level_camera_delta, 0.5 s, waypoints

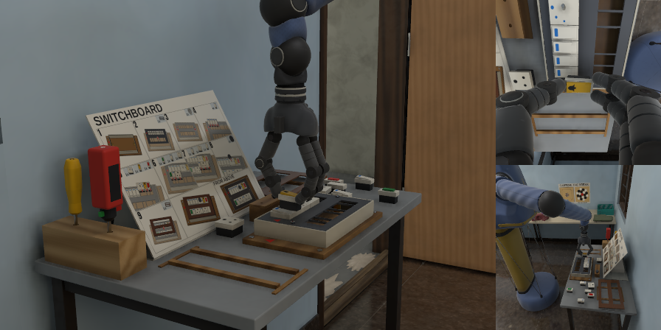R 78 360 1284, 0 100 -1, 82 0 -57, 40, tips 0 -31 176, 15 30 178, -15 31 178. Camera 467, 0 23 97, 100 2 0

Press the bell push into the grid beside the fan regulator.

R551486625501497499486t500508498i500494498m500495498
